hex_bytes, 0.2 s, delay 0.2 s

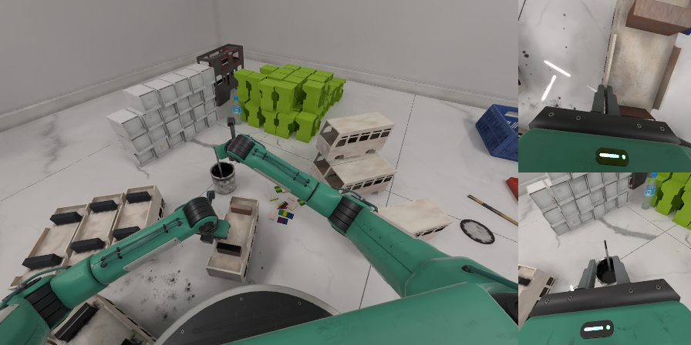R -143 507 648, -43 55 72, 86 0 52, 32. L -146 658 341, 4 98 21, 98 0 -19, 4. Head -11 45. Camera 806, 0 71 71, 100 0 0

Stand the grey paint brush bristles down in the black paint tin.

7FD7FA7FA8008008001948008008008008008009A2800800
